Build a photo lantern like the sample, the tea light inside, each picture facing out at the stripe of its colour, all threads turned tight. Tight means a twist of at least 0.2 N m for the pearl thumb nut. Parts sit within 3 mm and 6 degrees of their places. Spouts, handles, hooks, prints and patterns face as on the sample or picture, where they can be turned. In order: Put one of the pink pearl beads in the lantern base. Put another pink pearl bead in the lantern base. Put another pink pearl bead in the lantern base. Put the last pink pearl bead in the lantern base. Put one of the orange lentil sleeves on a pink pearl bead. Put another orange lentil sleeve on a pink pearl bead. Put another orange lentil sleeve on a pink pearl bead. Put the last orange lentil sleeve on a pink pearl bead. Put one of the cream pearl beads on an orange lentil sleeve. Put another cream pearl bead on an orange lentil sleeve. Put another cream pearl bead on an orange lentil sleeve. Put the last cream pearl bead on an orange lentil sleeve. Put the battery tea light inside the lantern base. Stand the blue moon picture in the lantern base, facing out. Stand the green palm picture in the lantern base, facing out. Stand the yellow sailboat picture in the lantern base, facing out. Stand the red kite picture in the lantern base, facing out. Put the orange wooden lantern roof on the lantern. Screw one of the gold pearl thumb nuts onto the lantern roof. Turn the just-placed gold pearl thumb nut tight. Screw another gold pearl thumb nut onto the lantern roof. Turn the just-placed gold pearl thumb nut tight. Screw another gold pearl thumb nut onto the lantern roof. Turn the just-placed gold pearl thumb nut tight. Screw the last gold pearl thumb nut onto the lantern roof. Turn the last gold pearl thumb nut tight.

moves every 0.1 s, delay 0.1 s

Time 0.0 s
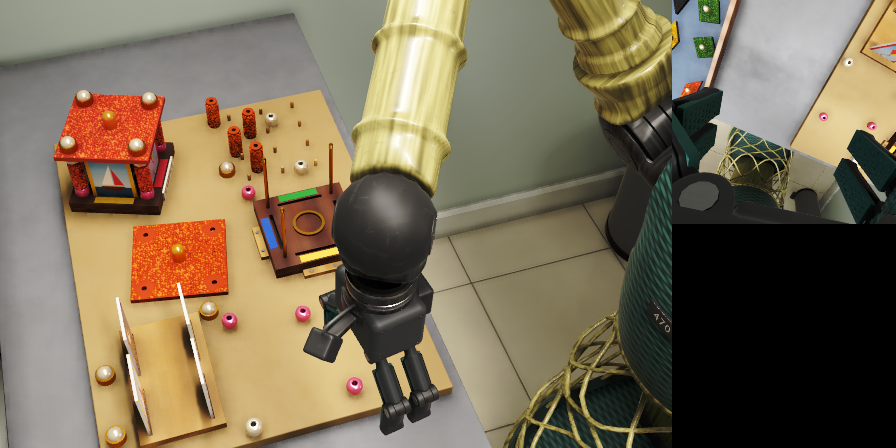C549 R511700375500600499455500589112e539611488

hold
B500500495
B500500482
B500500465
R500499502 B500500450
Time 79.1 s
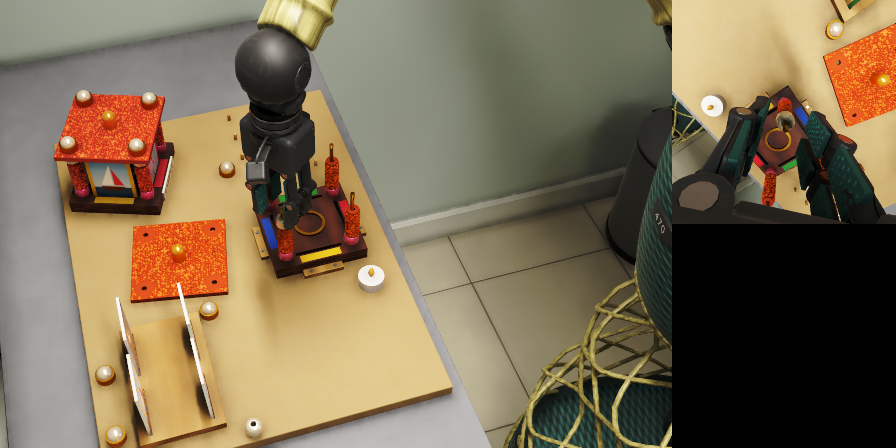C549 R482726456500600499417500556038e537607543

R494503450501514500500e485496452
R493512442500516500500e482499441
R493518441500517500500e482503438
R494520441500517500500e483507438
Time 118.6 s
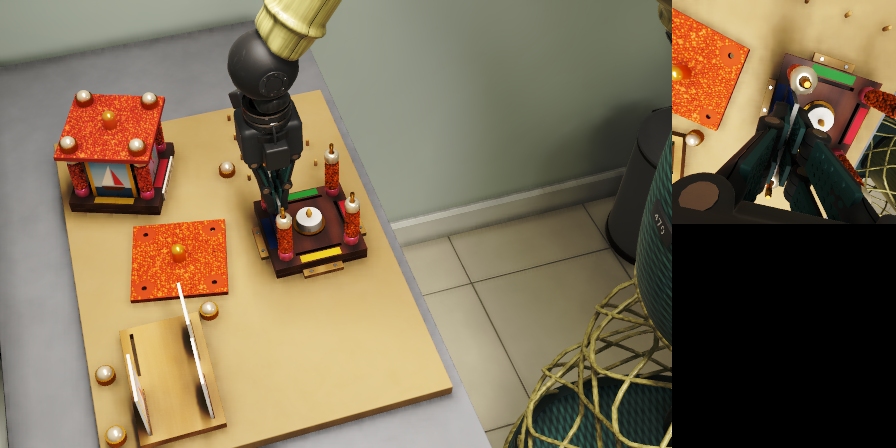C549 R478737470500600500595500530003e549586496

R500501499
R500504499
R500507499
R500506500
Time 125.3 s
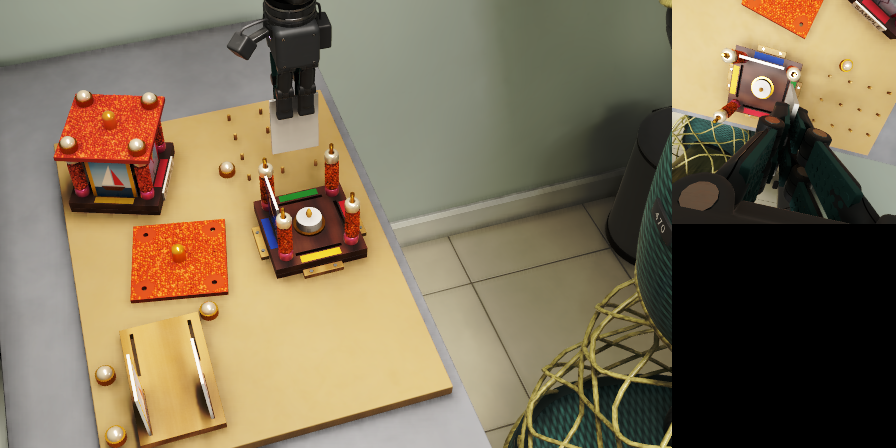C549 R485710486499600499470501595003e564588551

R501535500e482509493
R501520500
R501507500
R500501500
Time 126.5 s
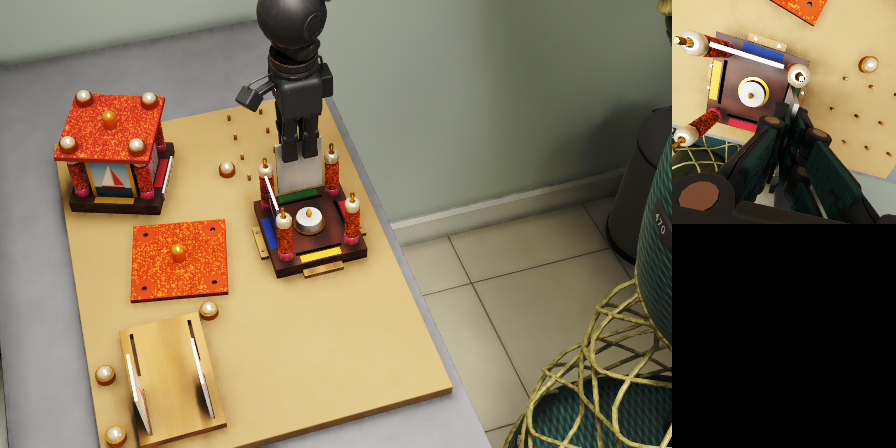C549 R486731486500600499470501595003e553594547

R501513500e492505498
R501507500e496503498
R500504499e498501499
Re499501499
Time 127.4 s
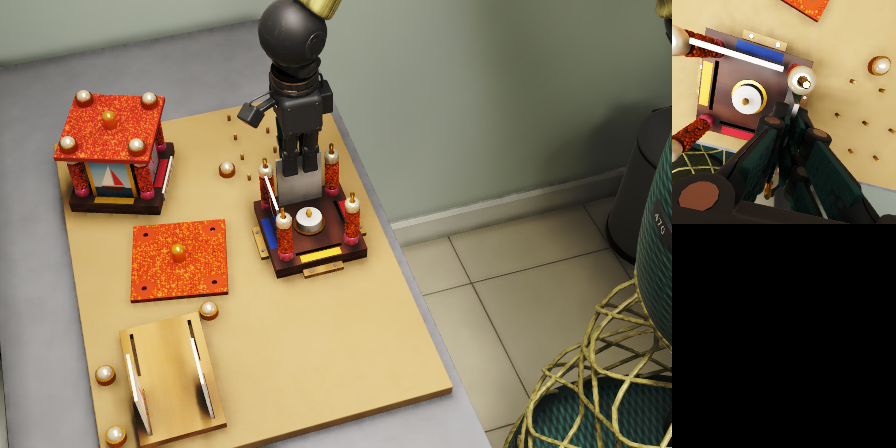C549 R486737486500600499470501595003e549597546

hold
hold
hold
R500500499500499500522
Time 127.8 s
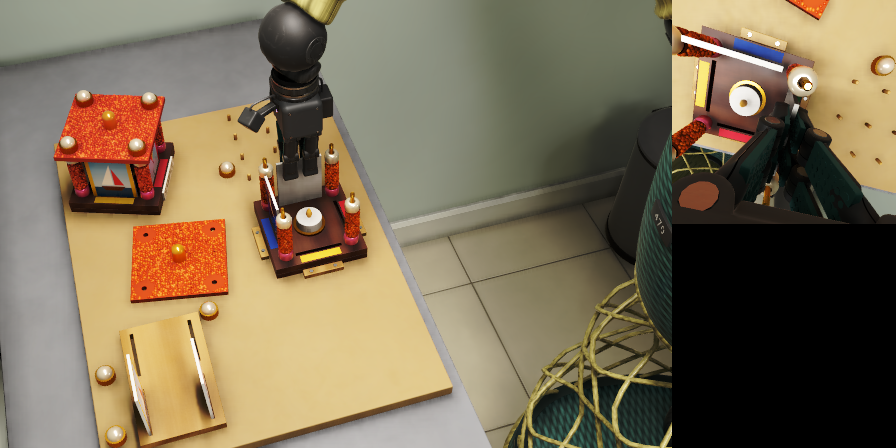C549 R486739486500600499470501595003e548598546

hold
hold
hold
R500498500
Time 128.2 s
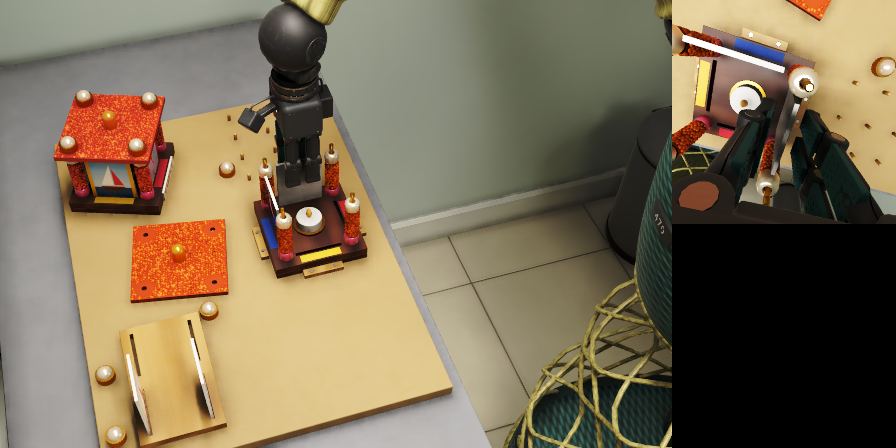C549 R486739486500600499469501595028e548598546

R500497500
R500489500
R500476500
R498467494500498500500
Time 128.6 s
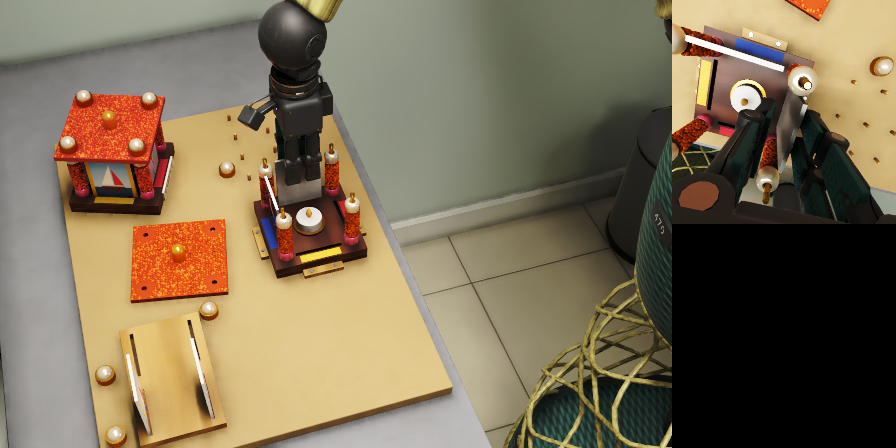C549 R486737486500600499469501595028e549597546

R494467485500494500500
R485475472500486500500e493503495
R477486457500478499500e477512485
R472496448500474499500e466518475
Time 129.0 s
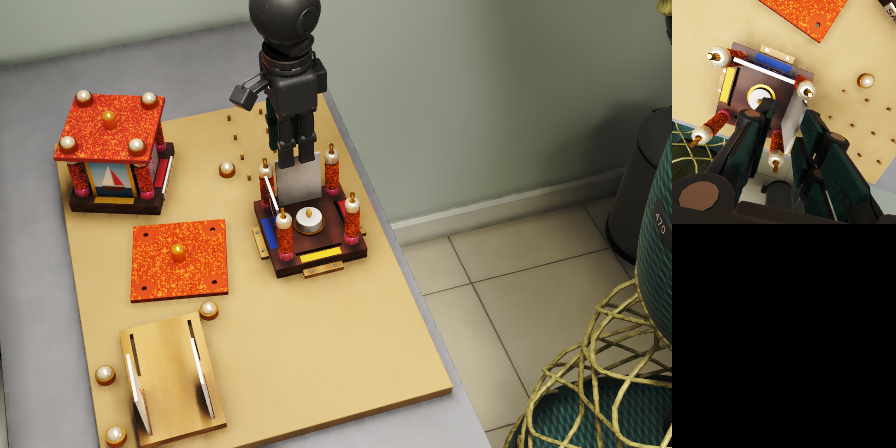C549 R483724480500600499459501591028e552594547

R471503443500472500500e462521470
R471506443500471501500e462524468
R471507444499472501500e464526467
R471508443499472501500e466527465
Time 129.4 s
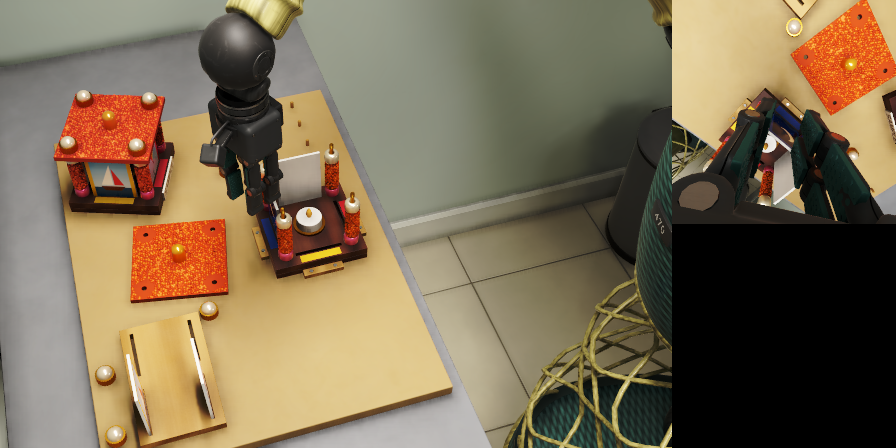C549 R470723457501600500426500568028e537603534

R471508442499471501500e467529462
R471507441499471501500e469531461
R471507443499472501500e471532460
R471508444499472501500e474533458
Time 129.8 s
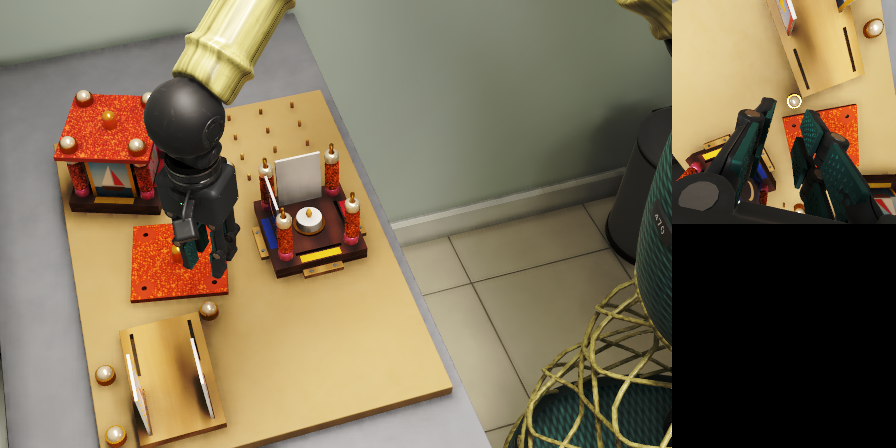C549 R458726432501600500405501531028e523615518

R470508443499471501500e476535455
R472507445500472501500e480535455
R474506450500475501500e484533458
R480505462499481501500
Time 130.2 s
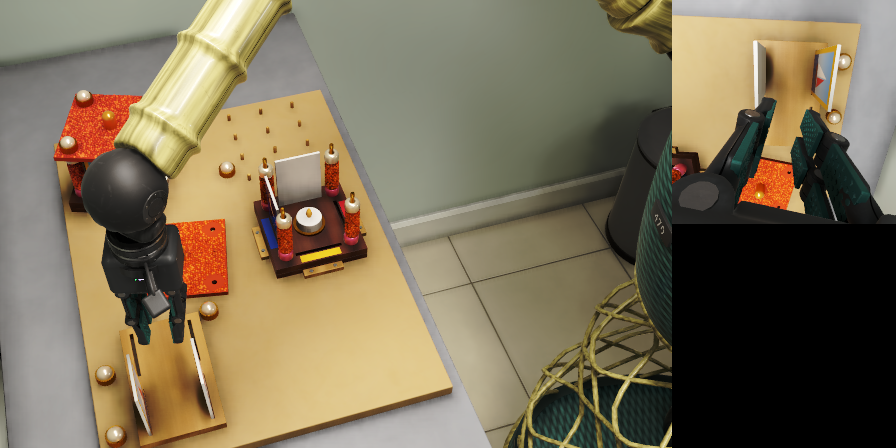C549 R446729408501600500401501489028e512630498

R488504476499488502500
R494502489499494502500
hold
hold
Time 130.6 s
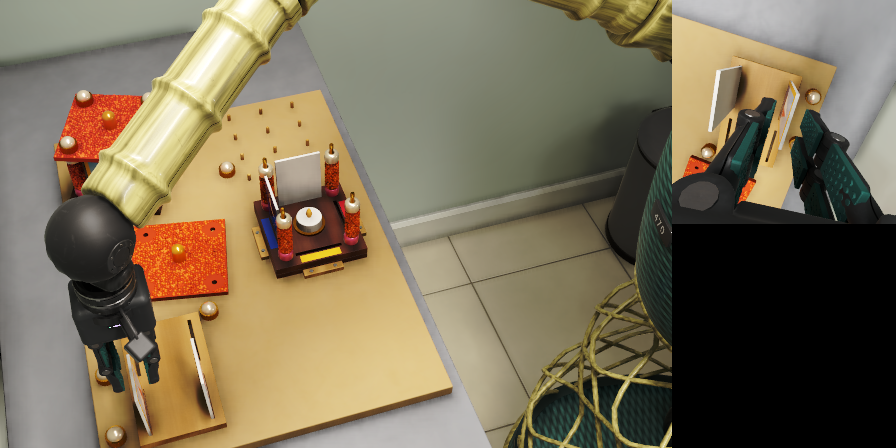C549 R440731396500600500405500470028e509638488

hold
R500500500
R500502500
R500511500
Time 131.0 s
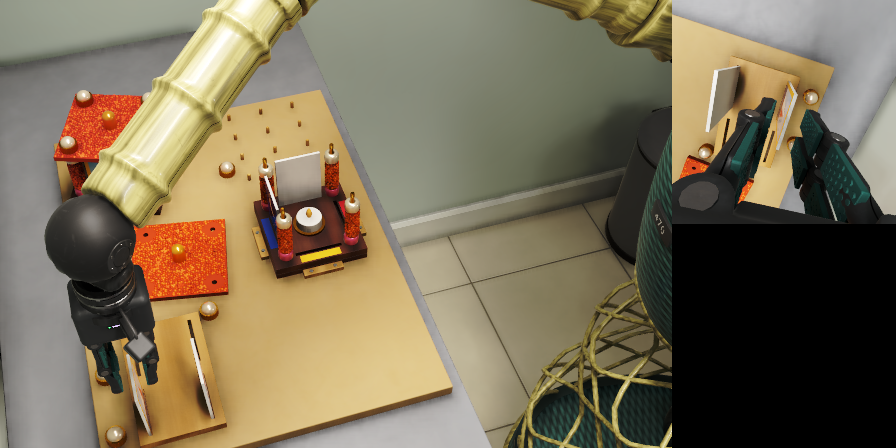C549 R440731396499600499405499470028e509638488

R500521502
R501525502
R500522501
R501512500
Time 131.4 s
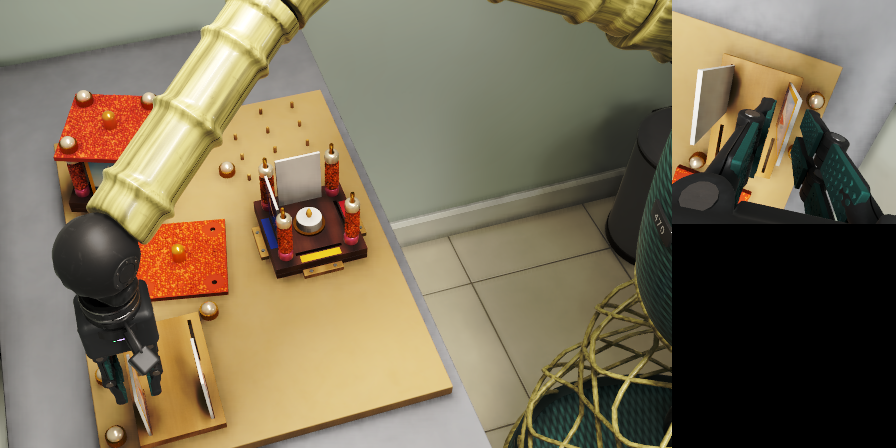C549 R440739397500600499405499470028e508641488

R501504499
hold
R501500499
R500500499
hold
R500499500500500500472
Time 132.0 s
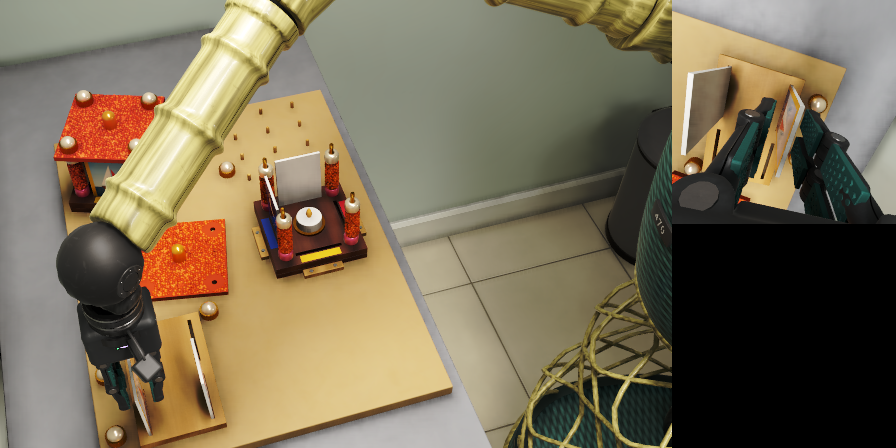C549 R440742396499600499405499470028e508642487

hold
hold
hold
hold
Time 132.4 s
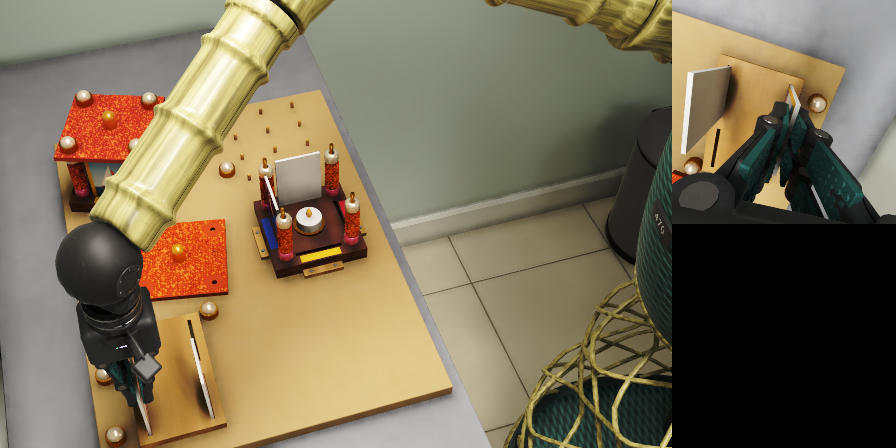C549 R440741397499600499405499470003e508642487

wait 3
R501495500
R501485500e501495503
R502473502500502500500e504488506
R505464506500505500500e508479509
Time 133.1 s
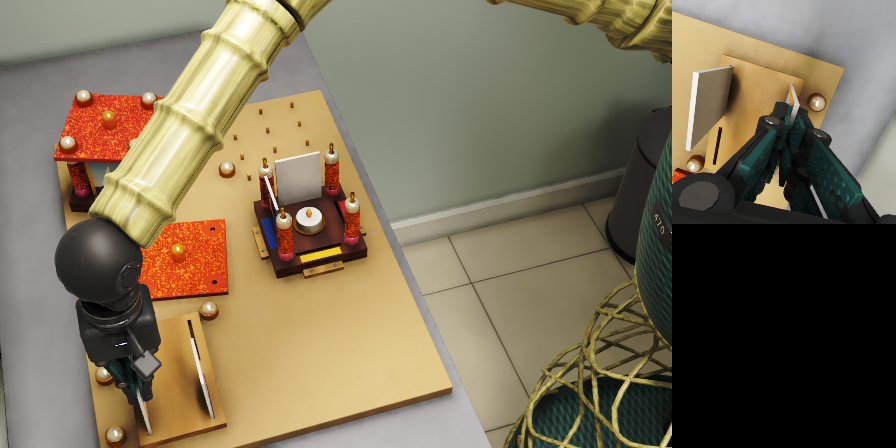C549 R440739396499600499405499470003e508641488

R511458514500509500500e512470516
R519454523500516499500e517462525
R527457533500523499500e522457534
R534465542500528499500e527455539
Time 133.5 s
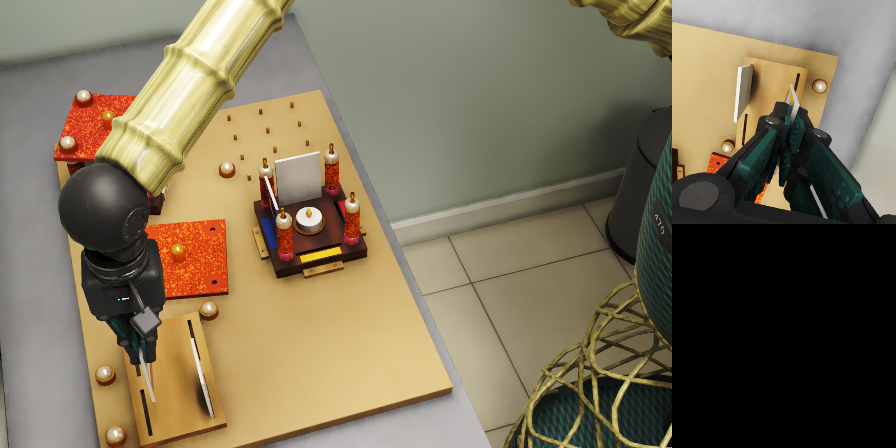C549 R445722402499600499401499484003e513629495

R538474546501531499500e530456541
R540480549501533499500e533458540
R540484550500534499500e536460539
R541486550500535499500e540463537
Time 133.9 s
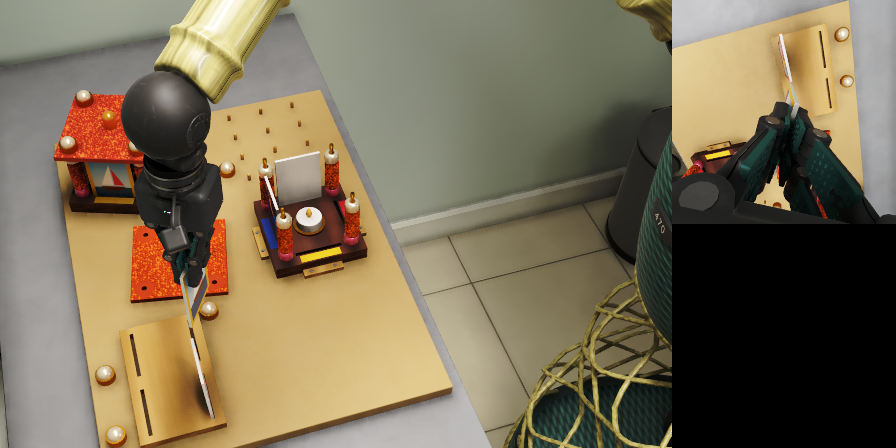C549 R460709421499600499404499528003e526609513

R541486551501535498500e542465535
R542487551501535498500e545466532
R541490550501534499500e546468529
R541496550501534499500e546472526
